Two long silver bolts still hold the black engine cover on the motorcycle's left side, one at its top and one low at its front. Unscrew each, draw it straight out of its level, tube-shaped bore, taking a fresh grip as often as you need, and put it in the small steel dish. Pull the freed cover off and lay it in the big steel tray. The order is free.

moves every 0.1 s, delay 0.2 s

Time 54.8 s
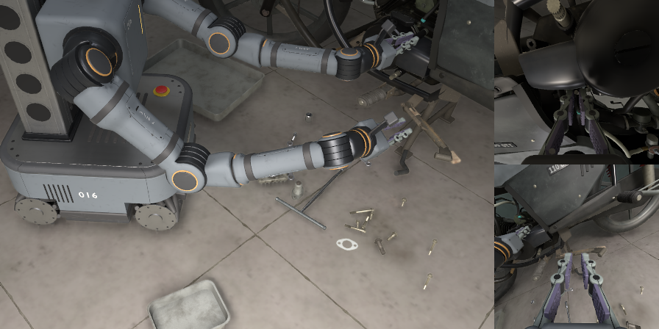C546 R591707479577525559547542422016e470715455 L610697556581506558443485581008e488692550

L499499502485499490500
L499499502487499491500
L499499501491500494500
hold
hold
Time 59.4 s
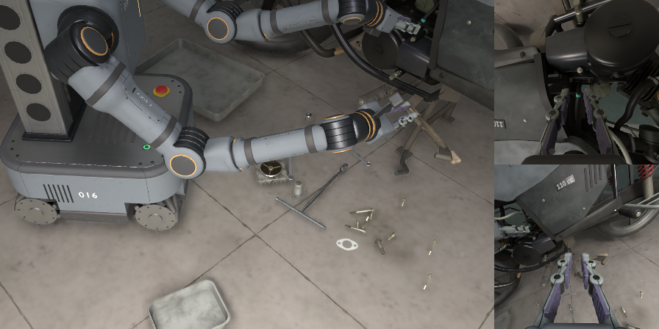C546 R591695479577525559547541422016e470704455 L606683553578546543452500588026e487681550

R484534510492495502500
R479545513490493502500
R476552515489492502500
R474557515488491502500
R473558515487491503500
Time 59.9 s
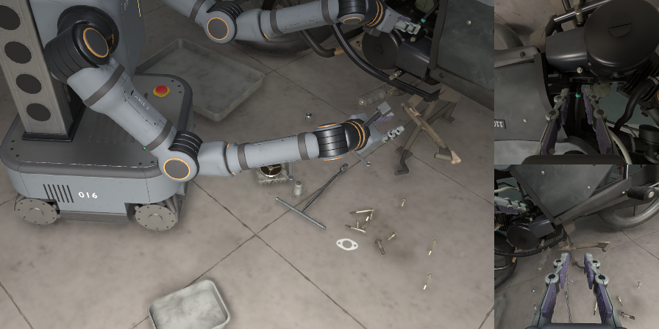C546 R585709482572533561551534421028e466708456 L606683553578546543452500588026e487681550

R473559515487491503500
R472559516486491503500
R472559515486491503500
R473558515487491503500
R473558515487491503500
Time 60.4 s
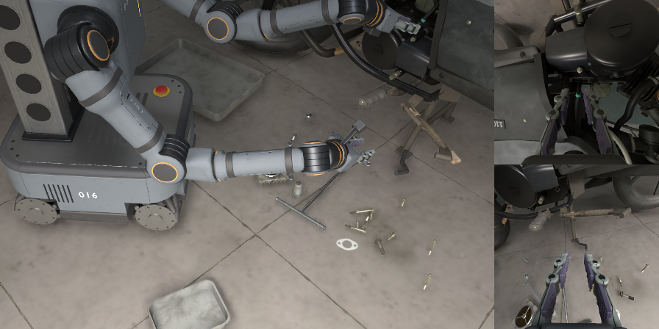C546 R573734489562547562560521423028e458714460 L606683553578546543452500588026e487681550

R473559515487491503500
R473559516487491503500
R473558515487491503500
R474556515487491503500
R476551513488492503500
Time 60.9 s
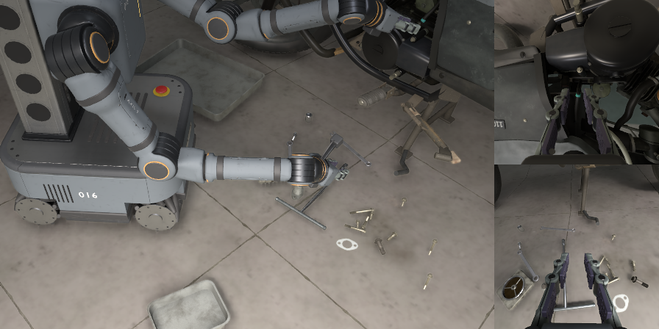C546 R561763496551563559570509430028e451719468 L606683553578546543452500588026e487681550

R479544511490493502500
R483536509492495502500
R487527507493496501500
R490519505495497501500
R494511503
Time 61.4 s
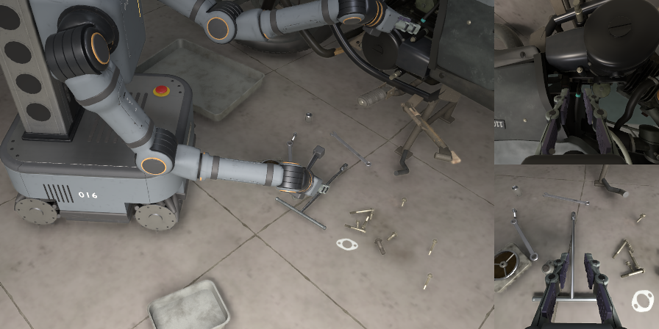C546 R553781501544572554577502436028e449720472 L606683553578546543452500588026e487681550

hold
hold
hold
R501501501500500500492
R502505502
R504510504
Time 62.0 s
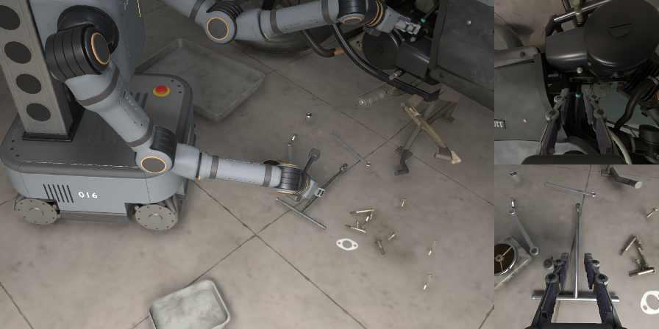C546 R551785502542574552578500437028e449720473 L606683553578546543452500588026e487681550

R505513506
R506514506
R505514506499500500500
R504511504
R502507503
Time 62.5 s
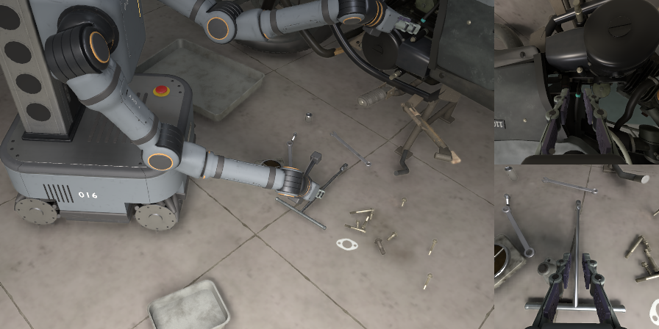C546 R553790504542574553578500437020e453718474 L606683553578546543452500588026e487681550

R501504501
hold
hold
hold
hold
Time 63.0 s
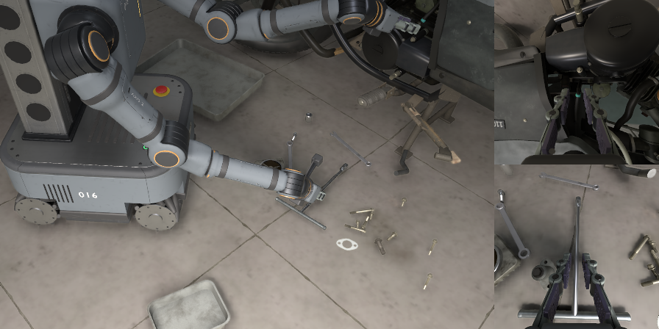C546 R554793505542574552578500437020e456716474 L606683553578546543452500588026e487681550

R499500500
R499502500
R499503501
R500503500
R500503500
R500504500
R500499500
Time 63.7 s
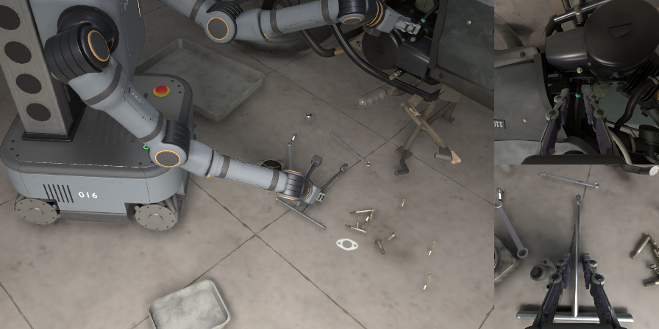C546 R554795505542574552578500437020e457715474 L606683553578546543452500588026e487681550

hold
hold
hold
hold
hold
R499499500500500500490
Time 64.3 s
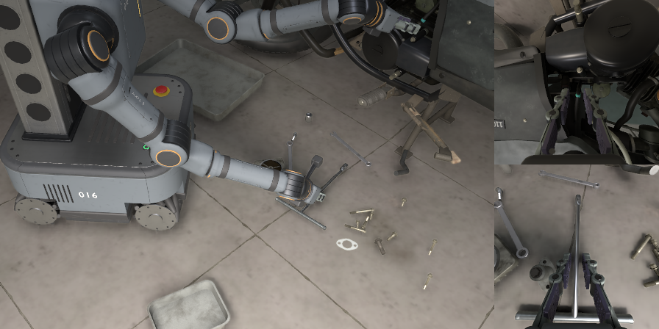C546 R554795505542574552578500437020e457715474 L606683553578546543452500588026e487681550

R499499500500500500490
R499498500500500500480
hold
R500498500
hold
hold
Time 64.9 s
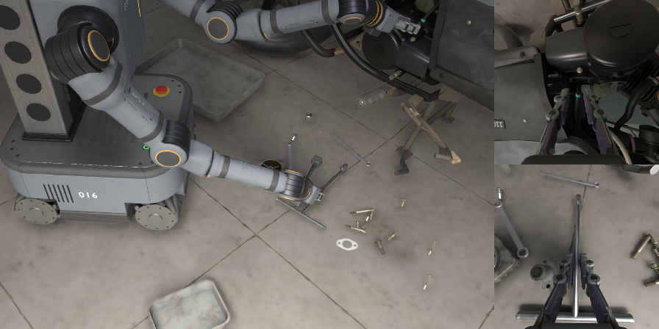C546 R553795505542574552578500437011e457715474 L606683553578546543452500588026e487681550

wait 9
R500497500
hold
hold
R500498500
hold
hold
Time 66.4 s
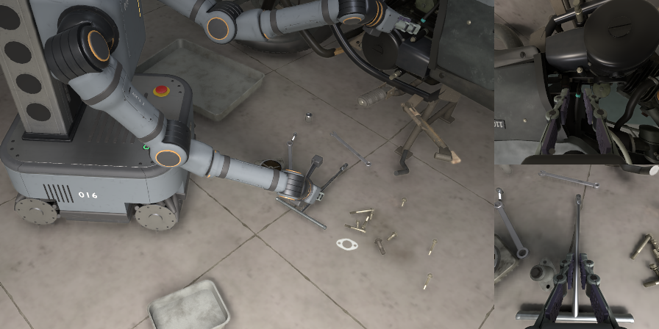C546 R554794505542574552578500437010e457715474 L606683553578546543452500588026e487681550

hold
R500496500
R500493500
R499491500
R499491500
R499491500
R500490500
hold
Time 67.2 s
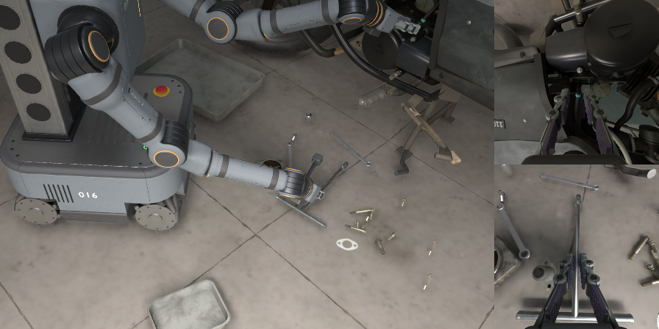C546 R554793505542575552578500437010e456716474 L606683553578546543452500588026e487681550

R500495500
hold
hold
R501494497
R503489495
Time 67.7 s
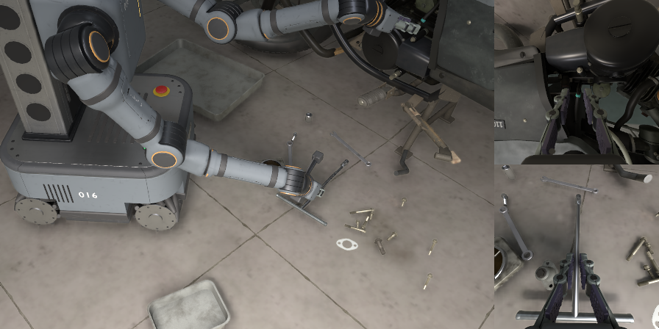C546 R554791505542574552578500437010e455717474 L606683553578546543452500588026e487681550

R506482490
R509476487
R513467482
R516460479
R518454479502500499500
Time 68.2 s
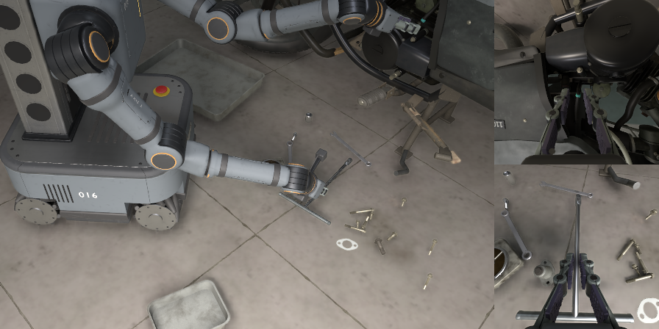C546 R556785501542575552578500437010e455717473 L606683553578546543452500588026e487681550

R519451480504500497500
R519449483506500495500
R519448486507500494500
R519446491509500493500
R519445494511500491500
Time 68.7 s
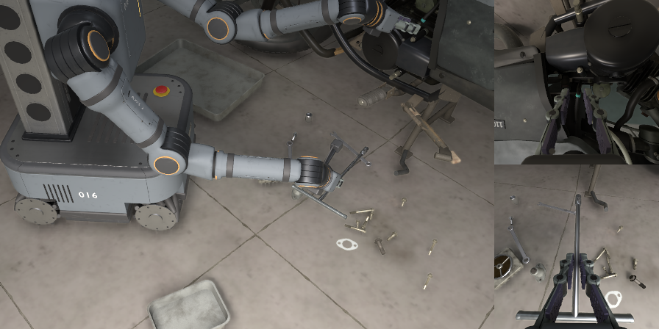C546 R563766493544571555578500437010e458715467 L606683553578546543452500588026e487681550

R519445496512499490500
R519445497512499490500
R519444498513499490500
R518445498513500490500
R517447497512500490500
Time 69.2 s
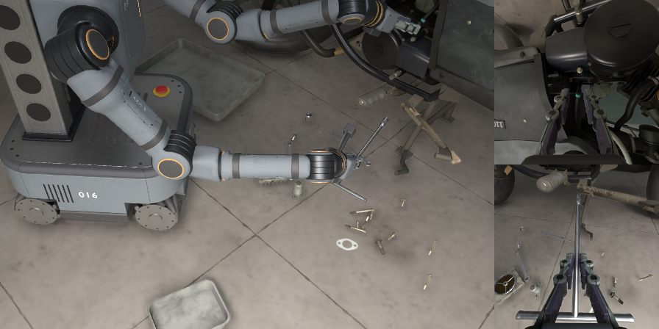C546 R572743491552555566579500438010e461712462 L606683553578546543452500588026e487681550

R516450497511500490500
R513457498510500492500
R511464499508500493500
R508473499506500495500
R506479499504500496500
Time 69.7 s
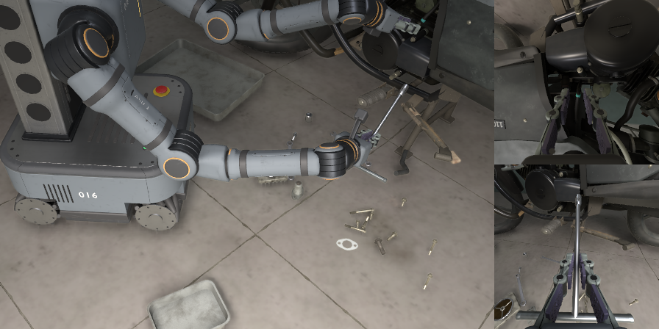C546 R579722490558535574579500438010e465708458 L606683553578546543452500588026e487681550

R503487499503500498500
hold
hold
hold
hold
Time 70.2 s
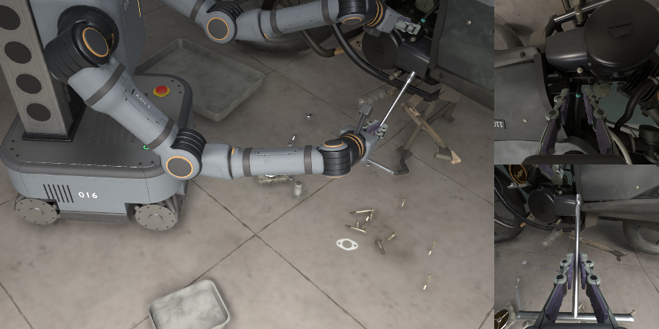C546 R581716489559529576579500438010e467706457 L606683553578546543452500588026e487681550

hold
R499499501
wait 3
L497499500497498500500
L494500500494495500500
L491501499489491501500
L488502499485487501504
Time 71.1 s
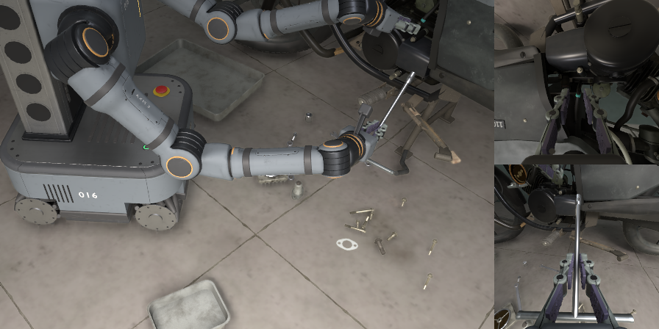C546 R581716489559529576579500438010e467707457 L606684553578546543451501587026e487681550

L485502499481484502500
L482502498478481502500
L481502498476480502500
L480502498476479503500
L481503498476478503500
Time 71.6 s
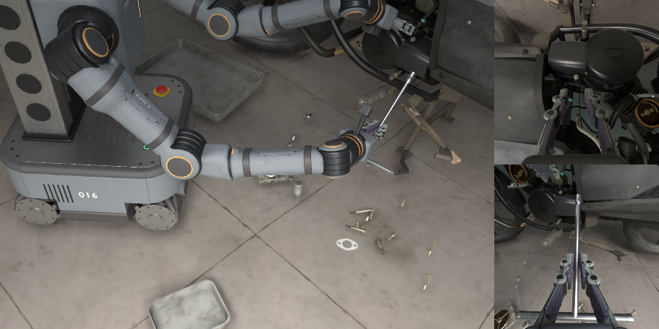C546 R581716489559529576579500438010e467707457 L601685552568557545436518574030e488677550

L481502498476478503500
L481503497476478503500
L481502497476479503500
L481503497476479503500
L482502496476478503500
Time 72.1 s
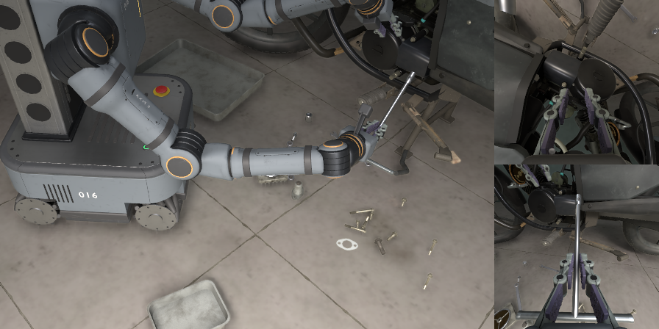C546 R581716489559529576579500438010e467707457 L593686551552575540416537540030e491672551

L483503495476478504500
L484502495476478504500
L484503495476479504500
L484502494476479504500
R499496502500500501500 L484502494476478504500
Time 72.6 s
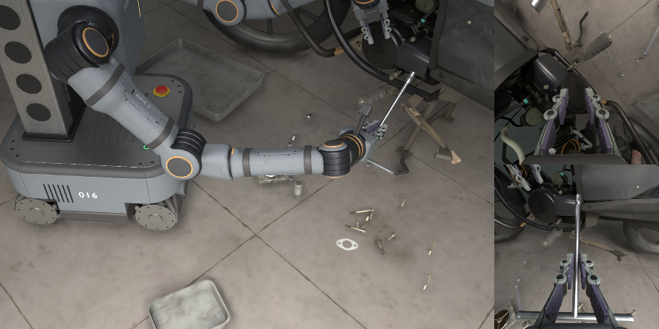C546 R581716489559529576579500438010e467707457 L586688549537589525408539497030e493670554

R498494505500500503500 L485501494476478504500
R497491509499500505500 L486501494477478504500
R497490512499500507500 L486501494477478505500
R496487515499500509500 L486500493477478505500
R496485517499500511500 L486500494477478506500
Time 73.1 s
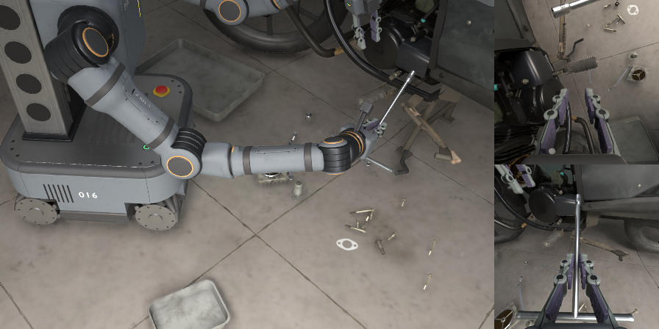C546 R581715491558531575579503438010e467707457 L579689546528596502414526456030e493673559

R495483518499500512500 L487499494477478505500
R495483519499500512500 L486499494477478506500
R495484520499500512500 L486498494477478506500
R495484520499500512500 L485497494477478507500
R495484520499500512500 L484496494477478507500
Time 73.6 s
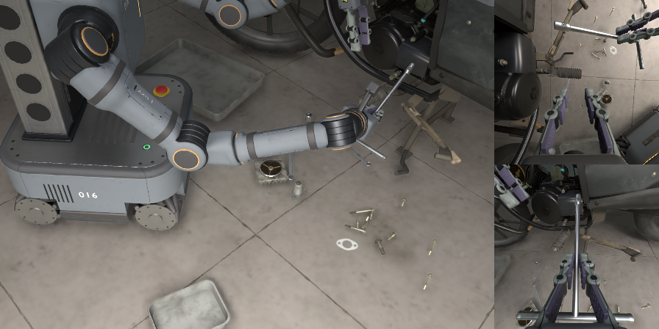C546 R579710498552542575577514438010e470705462 L574690543524595478433500426030e492679565

R494483519499500512500 L483496494477478508500
R494483519498500512500 L482496494477478508500
R494483519498499512500 L482495495477478509500
R495484519499500513500 L481494495477479510500
R495484519499500513500 L481493495477479510500
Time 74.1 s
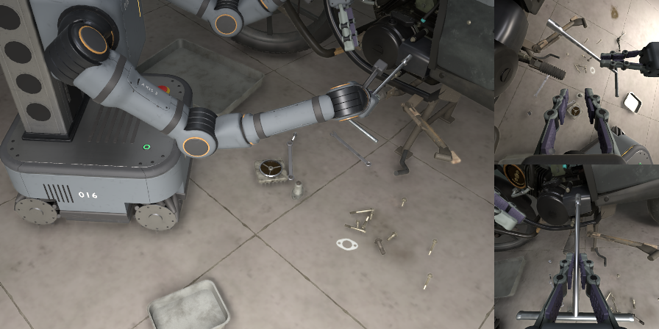C546 R577704506544552573573527437010e475700468 L567688541526586455462466414030e488689571

R495484519499500513500 L480493495477480511500
R495484520499500512500 L479493495477480511500
R497485521499500512500 L479493496477480511500
R500486522499500512500 L479492496478480511500
R506490522500500510500 L481492497478481511500
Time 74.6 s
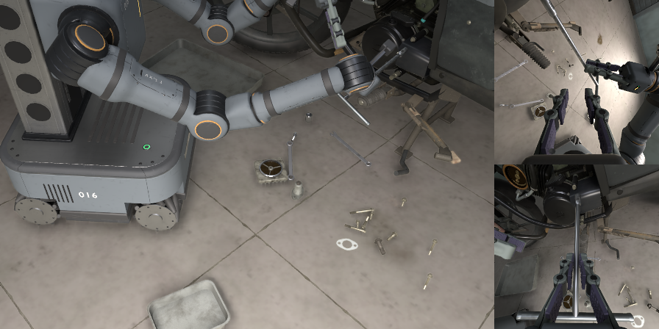C546 R575698514532561572567539437010e481692474 L559686539531571437496435424030e481700577

R510494521501500507500 L482492497479483510500
R513498518501500504500 L485494499482485509500
R512500514502500502500 L487494499485488507500
R510500510 L491495500489491505500
R507500506501501500500 L493497500492493504500
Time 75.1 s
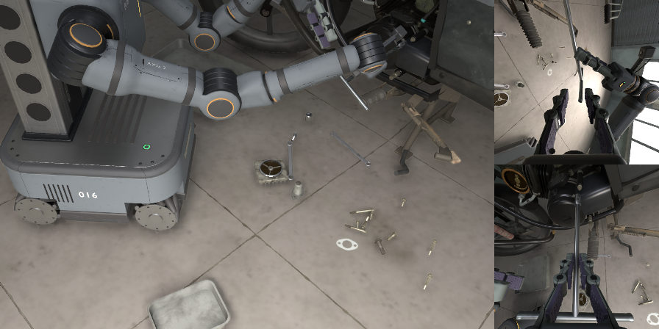C546 R578695524523565572561548437010e487680478 L551683537541556427525417451030e471709584

hold
hold
hold
hold
hold
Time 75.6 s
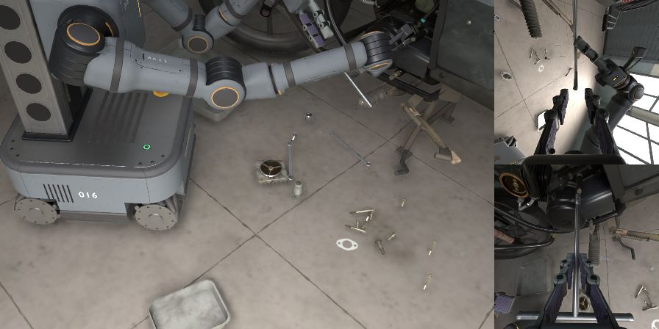C546 R581696527523565573560550437010e489675479 L548682537545550426535414463030e467712586

hold
hold
R500498499
L500499499
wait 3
R500498500
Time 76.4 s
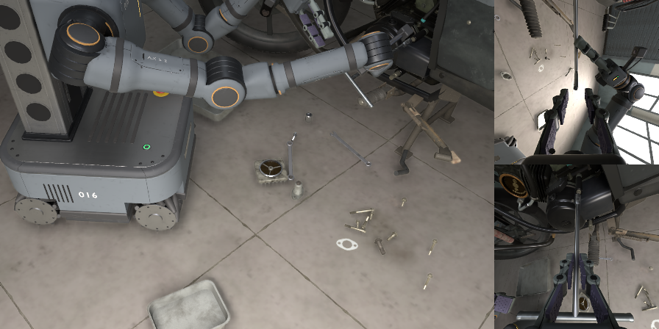C546 R581696527523565573560550437010e489675478 L549682537545550426535414463030e467712586

R501499501
R502499502
R502498502
R501498501
hold
hold
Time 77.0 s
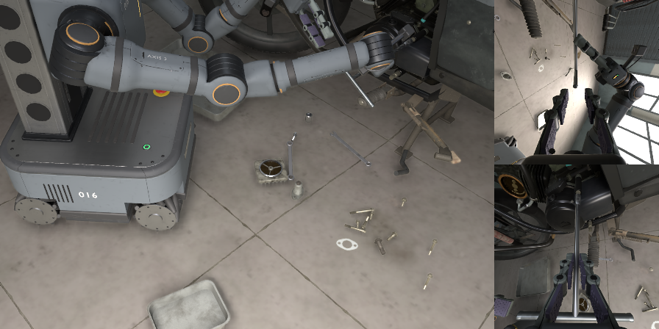C546 R582696527523565573560550437010e489673479 L549682537545550426535414463030e467712586

hold
hold
R500498500
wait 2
R500498501
R501498501
R501498502
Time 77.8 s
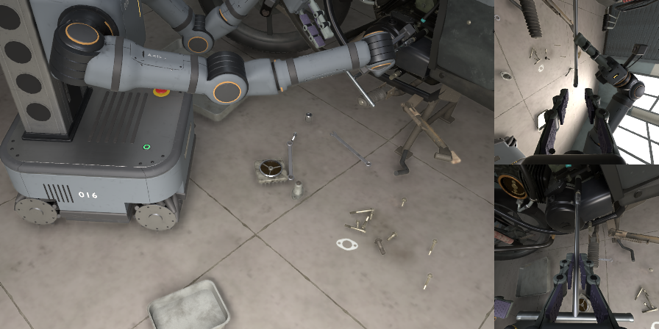C546 R583696528523565573560550437010e490671479 L548682537545550426535414463030e467712586

R501498501
R501497501
R501497501
hold
R500498501
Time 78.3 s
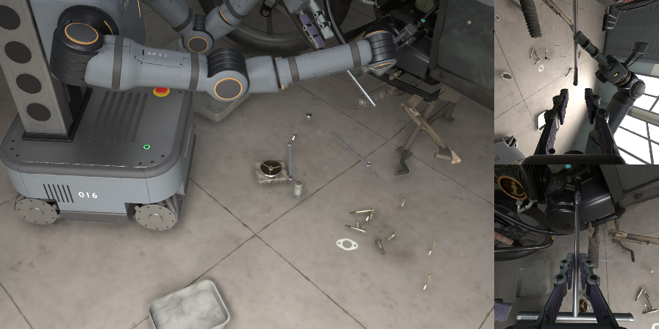C546 R584696528523565573560550437010e490669479 L549682537545550426535414463030e467712586

hold
R499498500
hold
hold
L505503494
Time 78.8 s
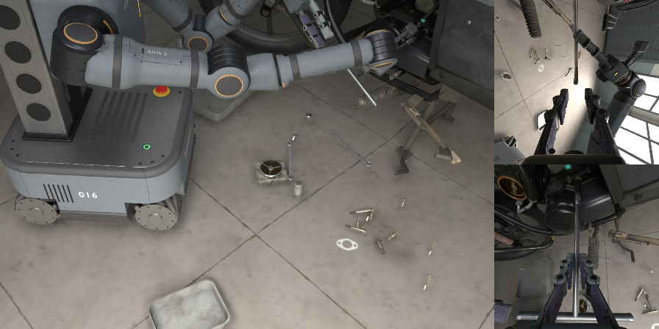C546 R584696529523565573560550437010e490668479 L548682537545550426535414463030e467712586

L511509488500500500492
L519515480
L523518477
L522517477
L519515480
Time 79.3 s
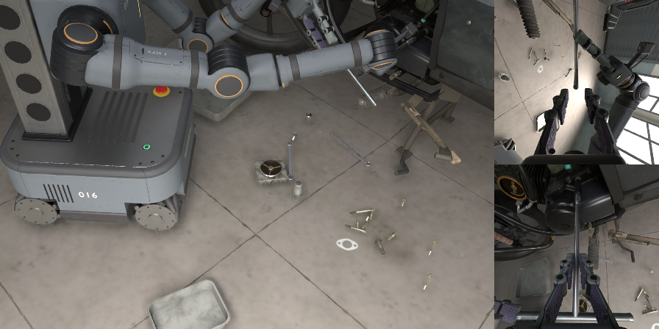C546 R584696529523565573560550437010e490668479 L553686533545550426535414463023e468712578

L514511485
L510507490
L505503495
hold
hold
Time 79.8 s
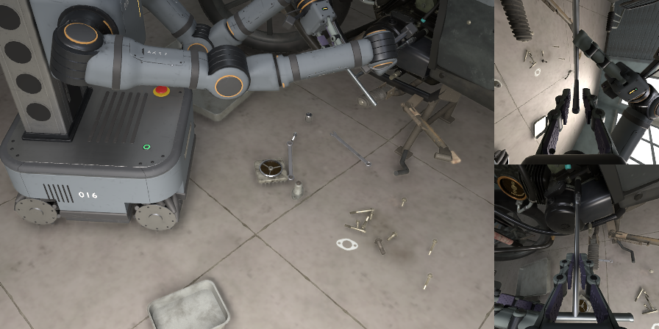C546 R584696529523565573560550437010e490668479 L560692526544550426535414463022e469711572

L499499500500500499478
hold
hold
hold
hold
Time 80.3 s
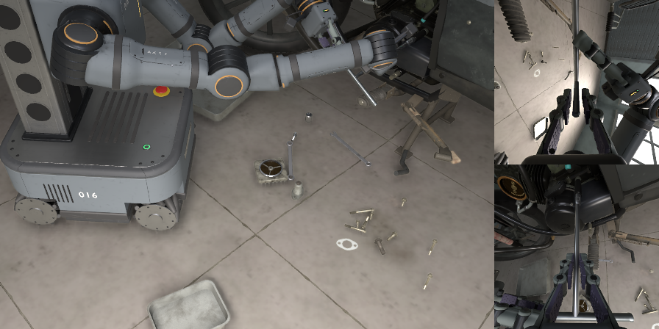C546 R584696529523565573560550437010e490668479 L560692526545550426534414463014e469711571

hold
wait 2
R499498501497500497500 L499500500497500498500
R498498501494500495500 L499502501494500495500
R498498502491500491500 L498504502490500491500
R497498502490500490500 L497506502489500490500
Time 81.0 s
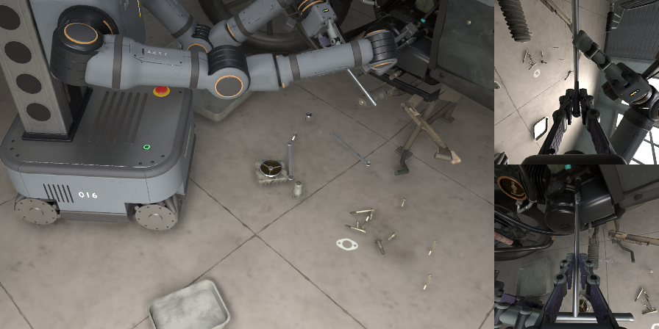C546 R584696529524566572561548436010e490669480 L560692526546548425533412464011e467712572

R497498502489500488500 L497507502488500489500
R497498502488500488500 L498507502488500489500
R498497502489500489500 L498506501487500489500
R498497501491500491500 L499506501488499490500
R499497501494499494500 L499504501492499493500
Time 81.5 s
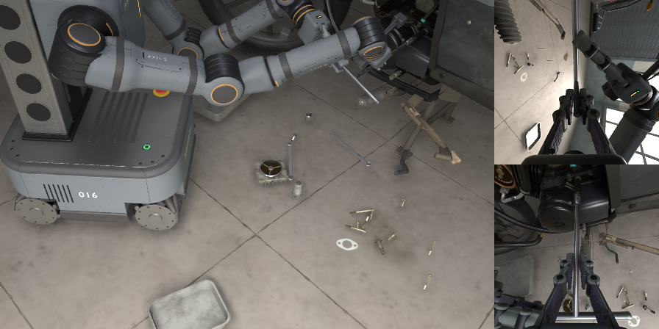C546 R583696529534572561566529430010e487677484 L559695526550531419521405477011e460717576

hold
R499497500
hold
hold
R499497500499500498500 L499501500496500496500
R499497500498500497500 L499502500494500494500
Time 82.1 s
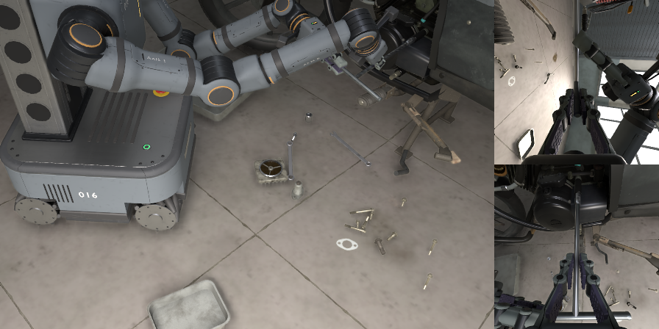C546 R583695529539574555568517428010e485680487 L559697527553519417514402486011e456719578

R499497500496500496500 L499504500492500492500
R499497500496500496500 L499505500491500491500
R499498501496500496500 L499505500491500492500
R499498501497500496500 L499504500492499493500
hold
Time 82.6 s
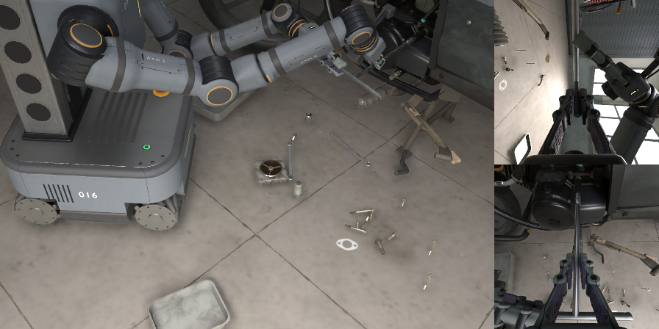C546 R583695530543575551568510428010e484681489 L559698527554508416506400494011e453721579

R499498500
hold
hold
L499501499496500496500
L499503499493500493500
L500505499490500490500
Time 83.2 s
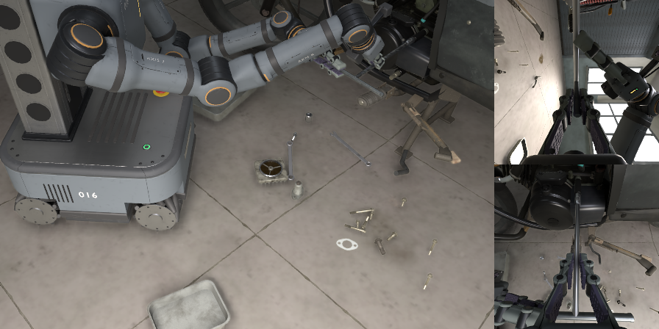C546 R583695530545575549568506427010e483683490 L559699527554501416502400499011e451721579

L500506499488500489500
L500507499488500488500
L500507499488500488500
L500506498489500490500
L501504498490499492500
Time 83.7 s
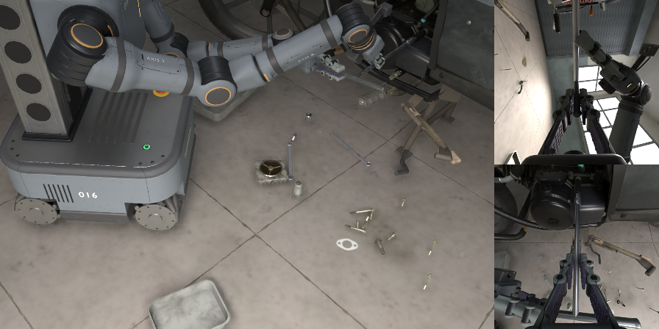C546 R583695530545575549568506427010e483683490 L559702527552480417486402515011e449722578

L500502499494499495500
L500500499
hold
hold
hold
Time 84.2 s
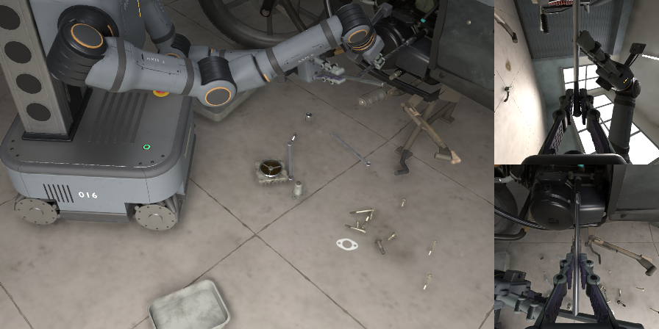C546 R583695530545575549568507427010e483683490 L560704526551467420478406525011e450722576

L500500499496500496500
L501503498492500493500
L502505497489500490500
L502506497488500489500
L502505497489500490500
L502503497491500491500
L501501498494500494500
